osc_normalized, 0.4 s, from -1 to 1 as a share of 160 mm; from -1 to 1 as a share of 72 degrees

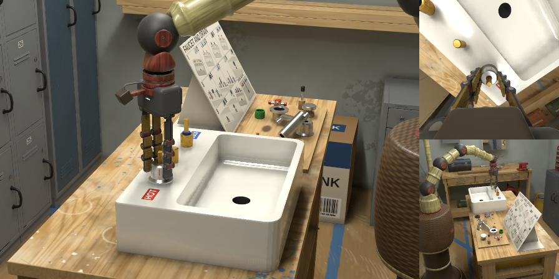R 428 639 1013, 0 -1 -100, -97 25 0, 40. Base. Camera -469 1630 1606, 57 -73 -37, -79 -62 2

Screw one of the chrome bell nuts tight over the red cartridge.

[-0.004, -0.005, -0.001, 0.001, -0.005, 0.003, 0.23, 0.000, 0.000, 0.000]
